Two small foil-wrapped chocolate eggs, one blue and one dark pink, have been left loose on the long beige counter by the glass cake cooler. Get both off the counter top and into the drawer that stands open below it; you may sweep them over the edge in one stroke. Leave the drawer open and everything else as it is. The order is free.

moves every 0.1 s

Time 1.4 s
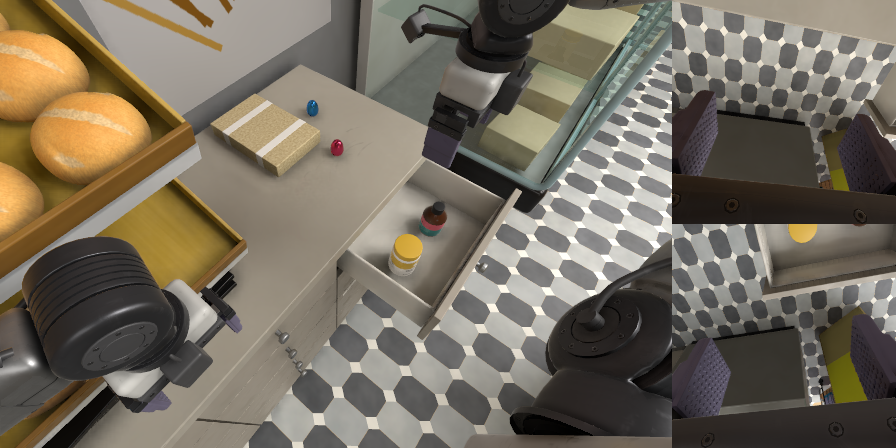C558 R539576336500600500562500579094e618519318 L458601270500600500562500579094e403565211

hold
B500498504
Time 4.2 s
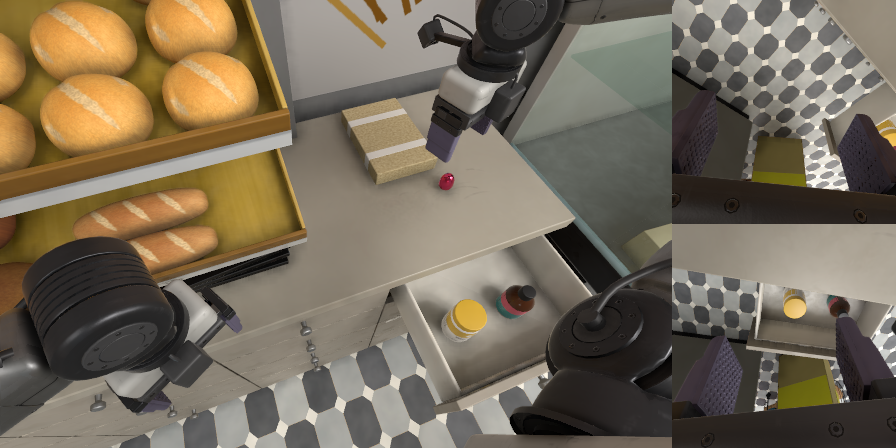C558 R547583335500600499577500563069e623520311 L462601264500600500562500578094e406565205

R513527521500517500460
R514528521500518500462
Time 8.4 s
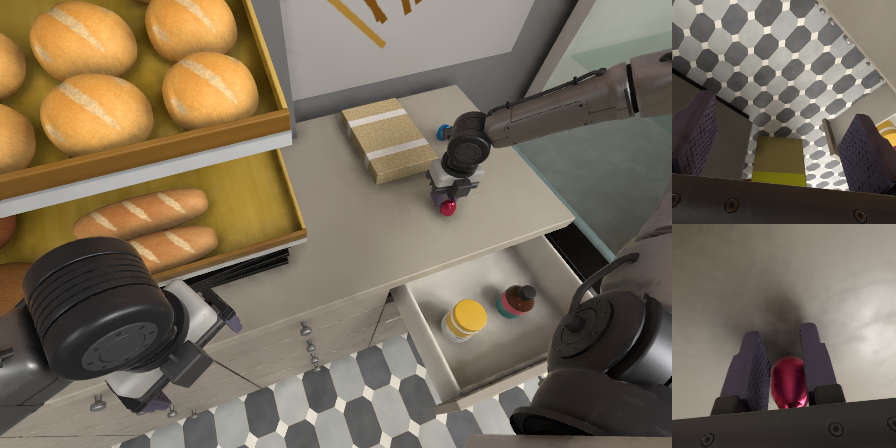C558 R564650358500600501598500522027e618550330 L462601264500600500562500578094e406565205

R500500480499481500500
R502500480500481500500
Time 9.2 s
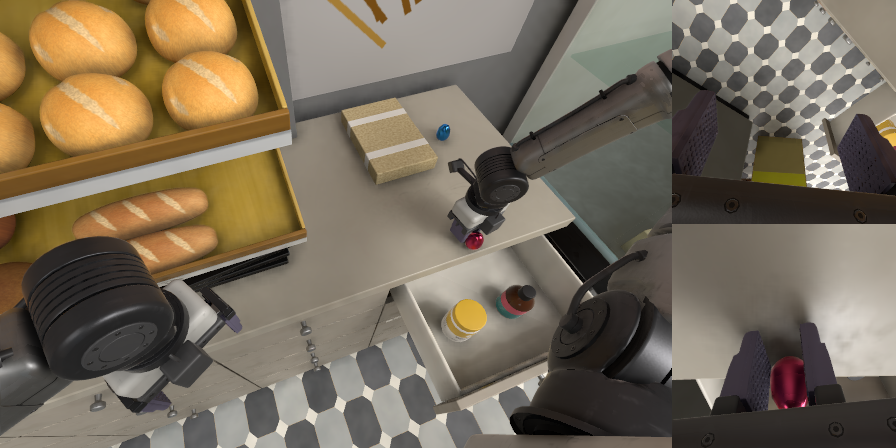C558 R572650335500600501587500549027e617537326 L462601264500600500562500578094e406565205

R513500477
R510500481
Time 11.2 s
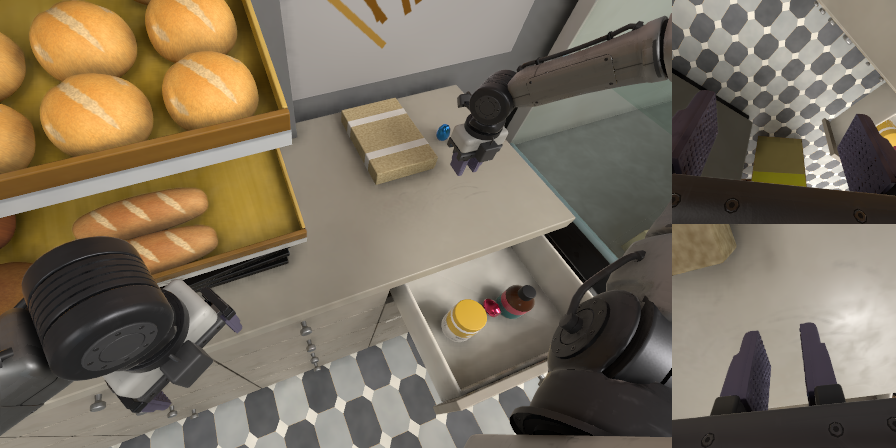C558 R574638375500600499596500529027e617538327 L462601264500600500562500578094e406565205

R498494559501507500500
R497496558501507500500
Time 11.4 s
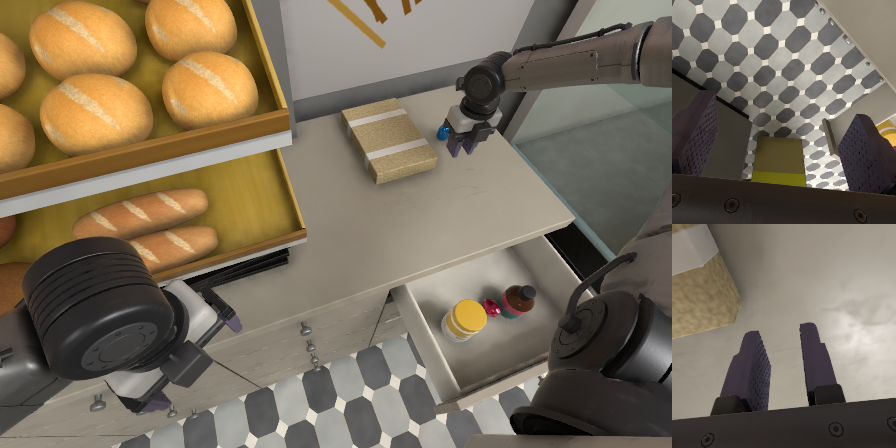C558 R574637387499600500597501524027e616546330 L462601264500600500562500578094e406565205

R497498553501506499500
R499500548501506499500
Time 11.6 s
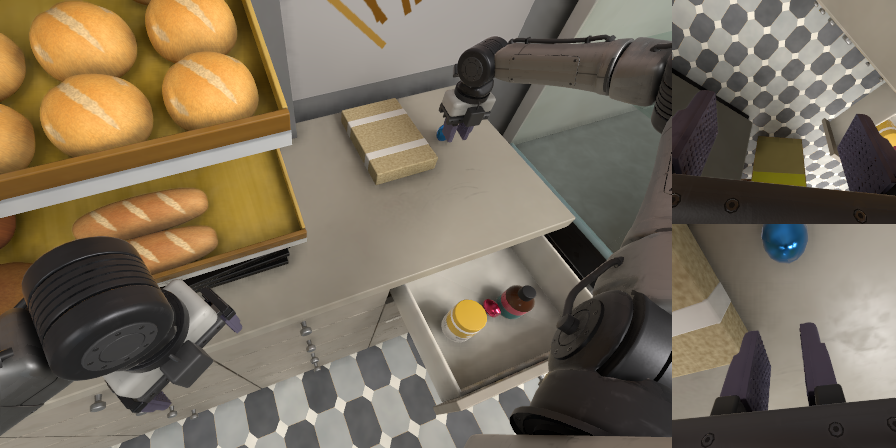C558 R573636398500600500598500520027e616559333 L462601264500600500562500578094e406565205

R501501543501506499500e484588508
R501503538501506500500
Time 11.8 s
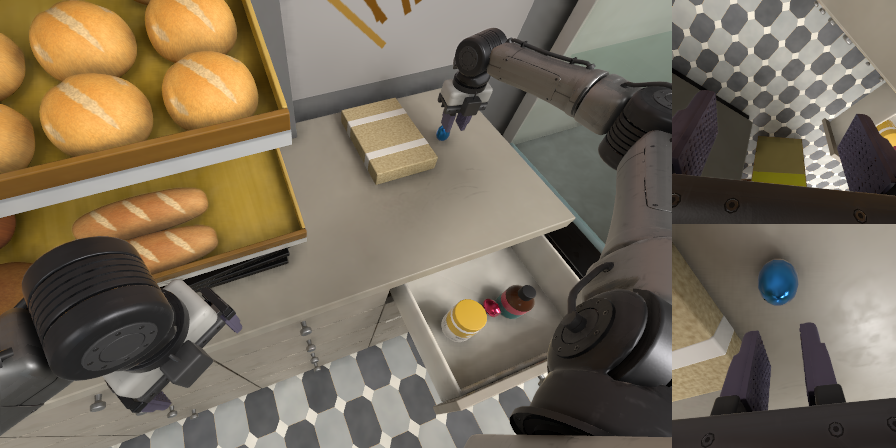C558 R573636405499600499599501516027e614578334 L462601264500600500562500578094e406565205

R497501531501505499500
R497501517
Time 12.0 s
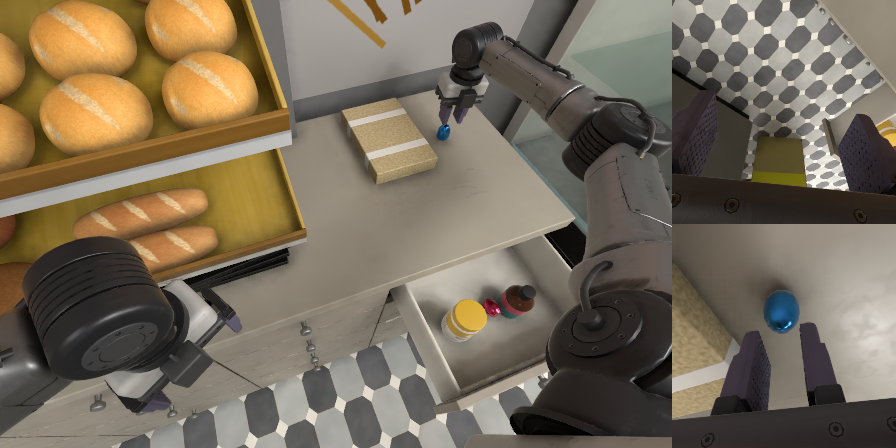C558 R572637411499600499599501513027e607587336 L462601264500600500562500578094e406565205

hold
hold
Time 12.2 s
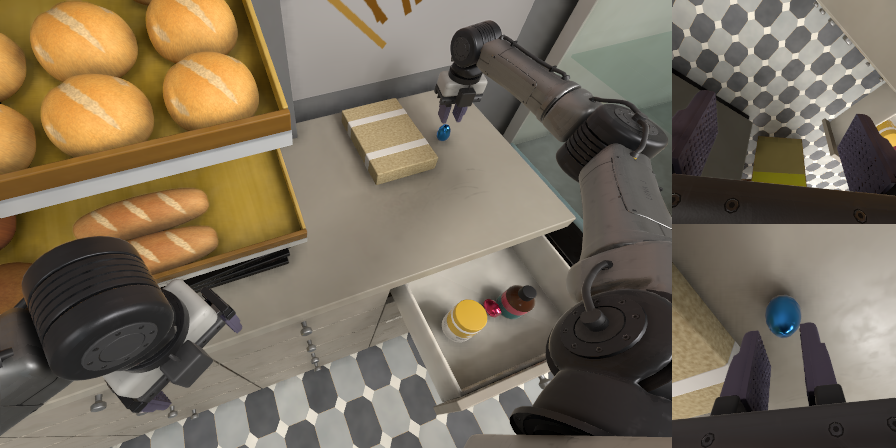C558 R573637411500600499599500513027e606588337 L462601264500600500562500578094e407565205

hold
R498500510
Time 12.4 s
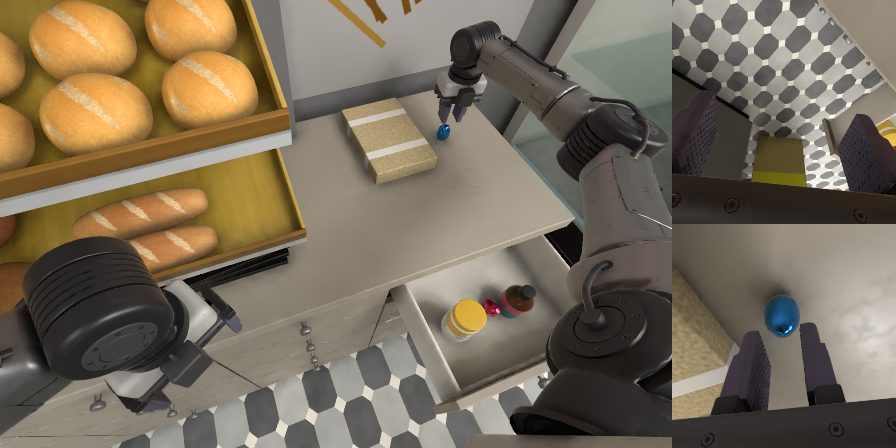C558 R573637412500600500599500513027e605588337 L462601264500600500562500578094e406565205

R498502519
R496509526
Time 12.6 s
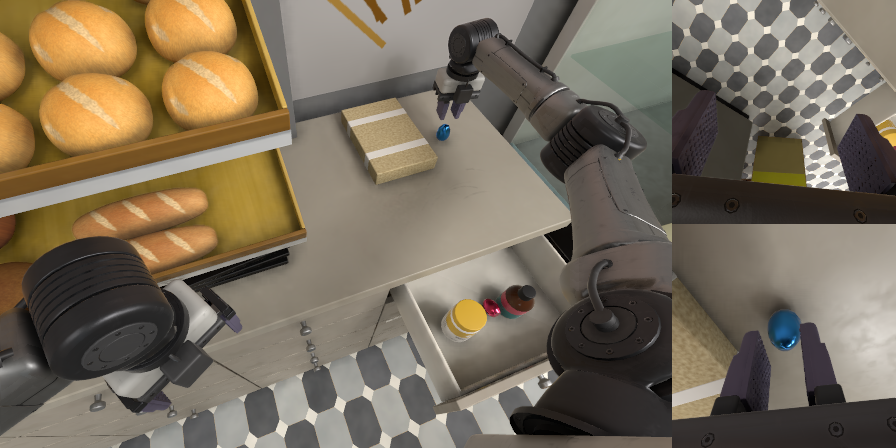C558 R572637416500600500599500513027e601590339 L462601264500600500562500578094e406565205

R496517527
R496526519
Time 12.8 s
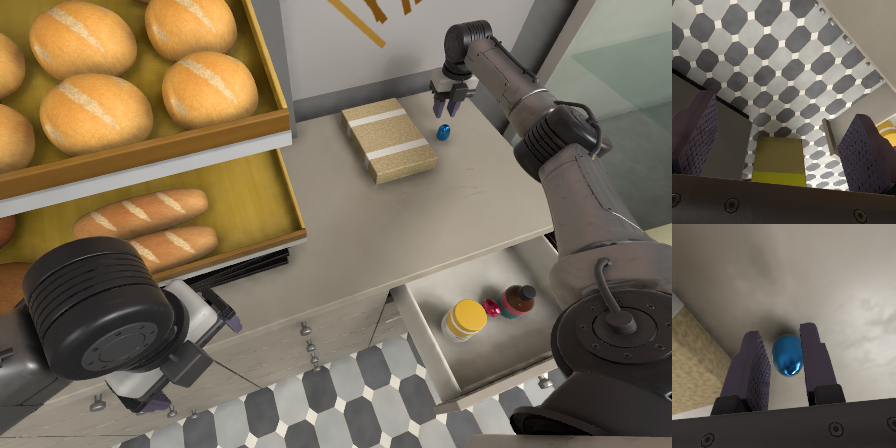C558 R571641422500600500599500513027e592592341 L462601264500600500562500578094e406565205

R498530508
R501526495
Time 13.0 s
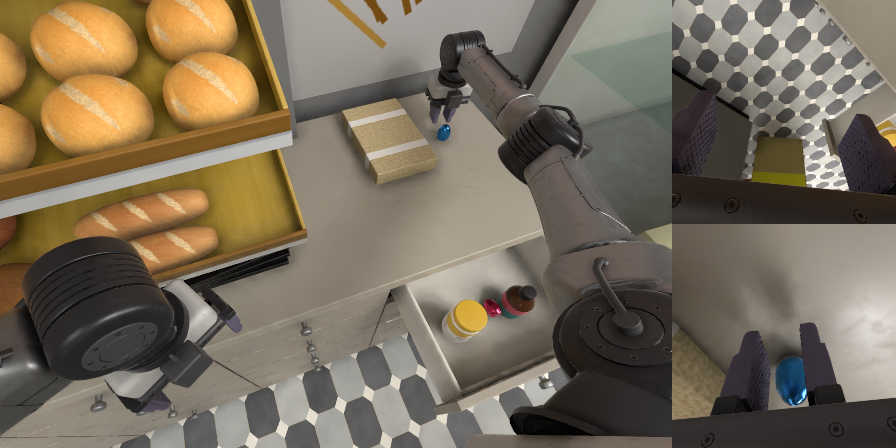C558 R571648422500600500599500513027e586594342 L462601264500600500562500578094e407565205

R503517484
R505507474
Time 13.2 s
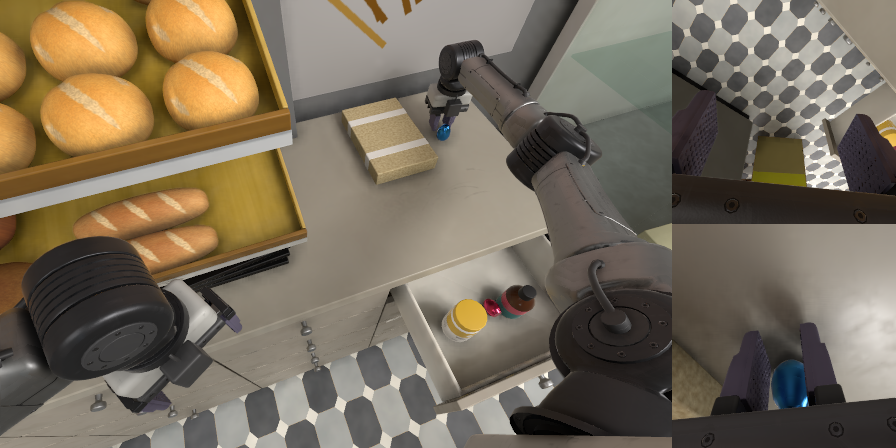C558 R571650420500600500599500513027e590596341 L462601264500600500562500578094e407565205

R506502466
R506499458e557468482
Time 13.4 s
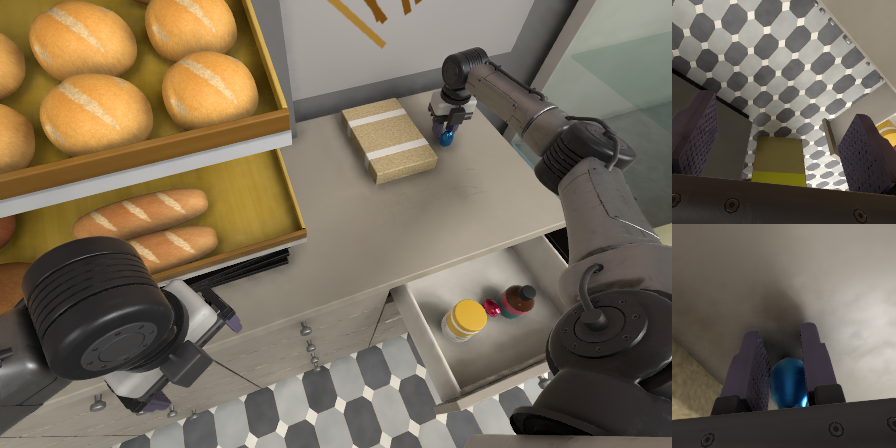C558 R573651411501600501599499513027e601596337 L462601264500600500562500578094e406565205

R505499453500499501500e551440488
R505499449
